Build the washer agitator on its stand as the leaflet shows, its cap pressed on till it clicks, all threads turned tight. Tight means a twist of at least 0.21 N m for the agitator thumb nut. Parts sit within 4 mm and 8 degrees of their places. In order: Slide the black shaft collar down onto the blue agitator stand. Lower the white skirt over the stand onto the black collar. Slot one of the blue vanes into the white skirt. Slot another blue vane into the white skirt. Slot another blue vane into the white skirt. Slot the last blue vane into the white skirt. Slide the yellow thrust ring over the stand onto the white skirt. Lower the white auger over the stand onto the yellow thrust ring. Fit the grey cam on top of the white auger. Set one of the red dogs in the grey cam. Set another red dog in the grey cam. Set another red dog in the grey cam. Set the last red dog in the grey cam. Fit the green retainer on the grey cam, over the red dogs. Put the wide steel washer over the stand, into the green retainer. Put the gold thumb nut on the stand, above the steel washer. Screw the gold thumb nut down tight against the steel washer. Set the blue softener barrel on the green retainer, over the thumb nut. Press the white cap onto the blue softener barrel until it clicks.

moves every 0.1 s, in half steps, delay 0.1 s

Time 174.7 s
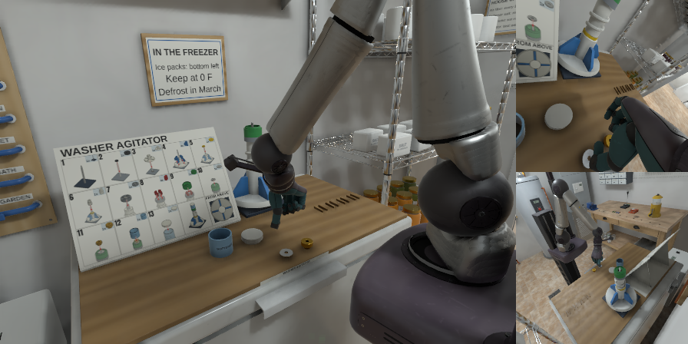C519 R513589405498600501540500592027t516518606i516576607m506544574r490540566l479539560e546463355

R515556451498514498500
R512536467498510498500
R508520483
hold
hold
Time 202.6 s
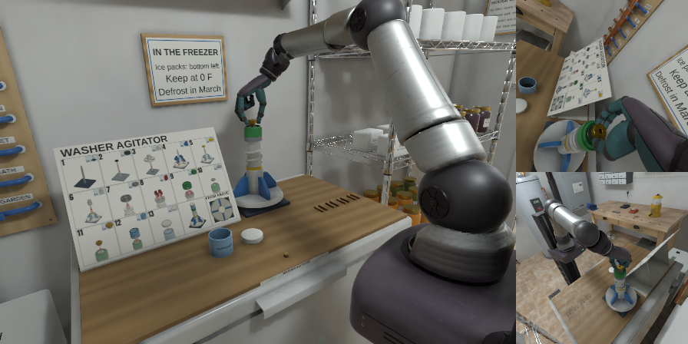C519 R495533476501600500400501498020t514528624i524563625m506562624r490543556l478542551e559476401

R502500498502640500500t506529489i497485495
R502500498502636500500
R502500498502630500500
R502500498504628500500
R500500498504628500500e398516436
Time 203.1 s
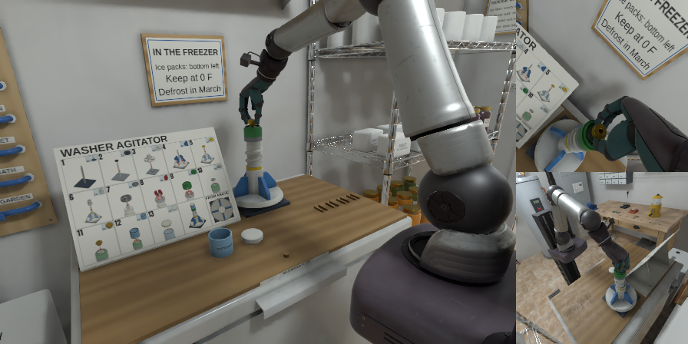C519 R495533477501600499439501579020t513528624i525563625m506563624r490543556l478542551e553466379

R500500498502632498500
R500500498502638498500
R500498498502642496500t507529490
R500498498502644496500
R500498498502644496500
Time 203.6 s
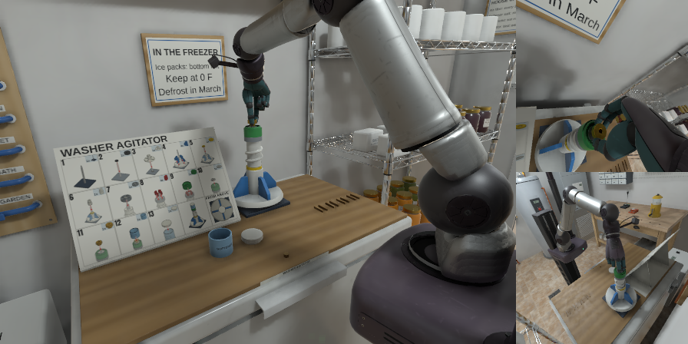C519 R495533477499600499523501597020t513528624i524563626m506563624r490543556l478542551e532473371

R500498498500642498500
R500500498500624498500
R500500498500586498500t508530489
hold
hold
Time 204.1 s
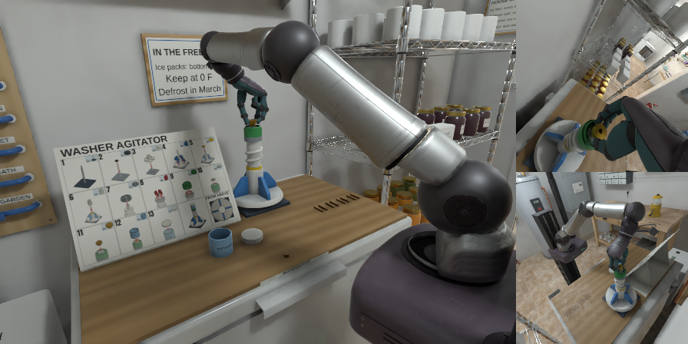C519 R495533476500600500589500545020t513528624i524563626m506563625r490543556l478542551e516493385

hold
hold
hold
R500500498t505518495i498490497m499492497
R500498498498492500500t501503500i500498500m500499500
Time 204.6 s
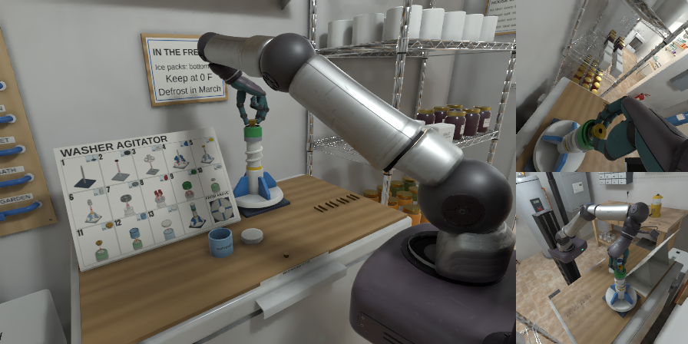C519 R495533476500600500593500538020t514528624i524563626m506563625r490543556l478542551e516495388

R502498498498458500500t500498500i500502500m500502500
R502498498498420500500t500497500i500504500m501504500
R502498496500384500500t501494499i500509499m500508499r500499501l500499501
R502500496500364500500t501493499i499509499m500510500r500498504
R502500496500352500500t501496500i499506500m500506501r500499503l500499504
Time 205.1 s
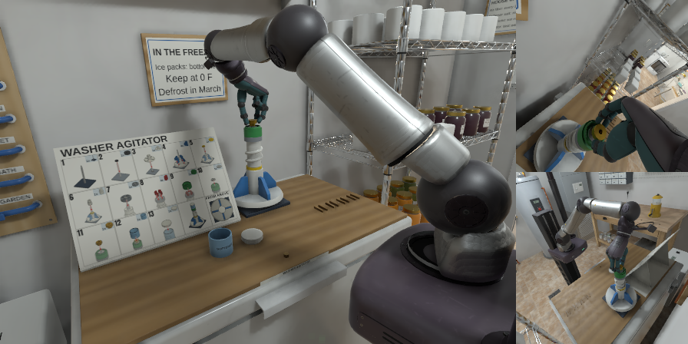C519 R495533477500600499570500571032t514523624i525570626m506569625r490542557l478541551e519486379

R502502498500346500500i499502500m500502501r500499507l501499503
R502500498502350500500t500501500l501499506
R502498498502358502500i500499500
R500496498504366502500r500500502l501499504
R500494500504370502500r500500502l500500502
